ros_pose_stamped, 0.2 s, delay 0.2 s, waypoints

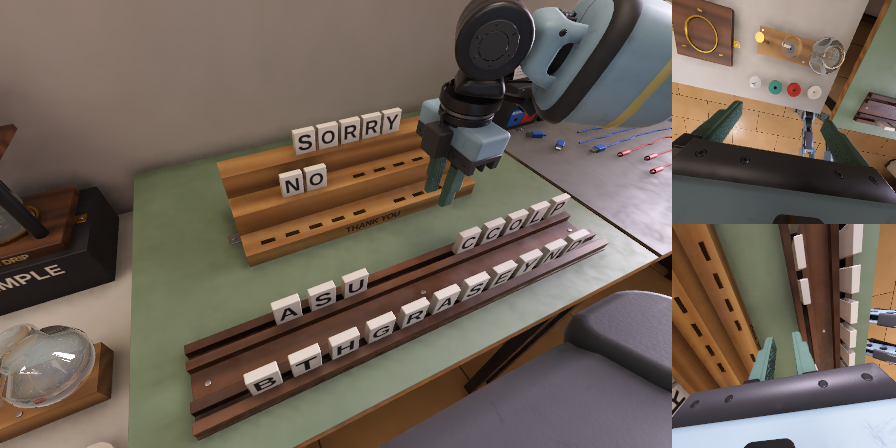R 458 -322 990, 1 1 -100, -100 1 -1, 24. L 402 381 1117, 0 0 -100, 0 -100 0, 110. Base. Head -24 46. Camera 195 -33 1291, 63 -28 -72, -41 -91 0
right_pose: {position: {x: 0.4584, y: -0.3222, z: 0.9904}, orientation: {x: -0.704, y: 0.710, z: -0.002, w: 0.006}}
right_gripper: {position: 0.0239}
left_pose: {position: {x: 0.4024, y: 0.3810, z: 1.1171}, orientation: {x: 1.000, y: 0.000, z: 0.000, w: 0.000}}
left_gripper: {position: 0.1100}
base: {forward: 0.0000, left: 0.0000, turn_left: 0.000}
head: {pan: -0.420, tilt: 0.804}

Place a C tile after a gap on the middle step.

right_pose: {position: {x: 0.4275, y: -0.3522, z: 0.9684}, orientation: {x: -0.707, y: 0.707, z: 0.000, w: 0.000}}
left_pose: {position: {x: 0.4024, y: 0.3813, z: 1.1175}, orientation: {x: 1.000, y: 0.000, z: 0.000, w: 0.000}}
base: {forward: 0.0001, left: 0.0004, turn_left: 0.000}
